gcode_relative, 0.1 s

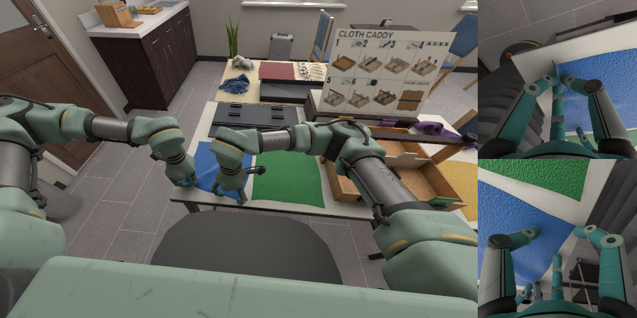R 348 51 18, 0 0 -100, -96 29 0, 59, tips 0 -38 146, 33 19 146, -32 19 146. L 371 213 17, 0 0 -100, 97 25 0, 0, tips 0 13 147, 5 -2 149, -5 -2 149. Base. Head 5 52. Camera 100 8 529, 61 5 -79, 9 -100 0

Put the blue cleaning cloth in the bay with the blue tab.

T1 G91 G1 X0.0 Y0.0 Z-0.6 A0.0 B0.0 C0.0 S59.7
T2 G91 G1 X0.0 Y0.0 Z0.0 A0.0 B0.0 C0.0 S31.4
